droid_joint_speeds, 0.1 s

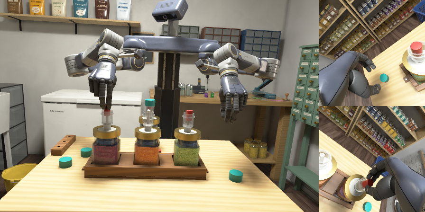R joints 51 85 -71 90 61 -80 35, 582 -258 1048, 0 -4 -100, 100 0 0, 14, tips 15 31 124, 24 59 125, 7 60 125, -10 43 56, -22 42 51. L joints 37 90 -82 91 60 -76 55, 583 138 1022, 0 0 -100, -100 1 0, 41, tips 15 -19 124, 24 -75 126, 7 -75 126, -10 -40 66, -21 -39 60. Torso joints 570. Base. Camera 1277 -132 1187, -98 6 -19, 5 100 5

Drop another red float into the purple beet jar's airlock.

[-0.02, 0.00, -0.01, -0.01, -0.01, 0.01, 0.01, 1.00, 0.000, 0.000, 0.000, 0.000, 0.000, 0.000, 0.000, 0.000, 0.000, 0.000, 0.000, 0.000, 0.000, 0.000, 0.000, 0.00, 0.00, 0.00, 0.00, 0.00, 0.00, 0.00, 0.58, 0.000, 0.000, 0.000, 0.000, 0.000, 0.000, 0.000, 0.000, 0.000, 0.000, 0.000, 0.000, 0.000, 0.000, 0.000, 0.000, 0.000, 0.000, 0.00]
